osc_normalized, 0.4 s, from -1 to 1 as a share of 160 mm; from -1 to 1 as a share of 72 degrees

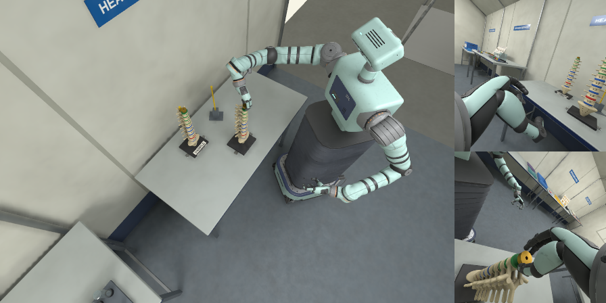R 525 -135 1102, 0 1 -100, -17 99 0, 27, tips 12 19 104, 20 59 106, 5 58 105. L 295 269 873, 37 -85 -39, -93 -31 -20, 34, tips 13 -7 93, 13 -72 93, 5 -37 62. Base. Camera 771 593 2056, -8 -46 -89, -97 24 -4

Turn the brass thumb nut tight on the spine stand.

[0.006, 0.000, -0.009, 0.000, 0.000, 0.000, 0.45, 0.007, 0.005, 0.001, 0.000, -0.044, -0.006, -0.001, -0.020, -0.004, 0.000, 0.000, 0.000, 0.000, 0.000, 0.000, 0.14, 0.000, 0.000, 0.000, 0.000, 0.000, 0.000, 0.000, 0.000, 0.000, 0.000, 0.000, 0.000]
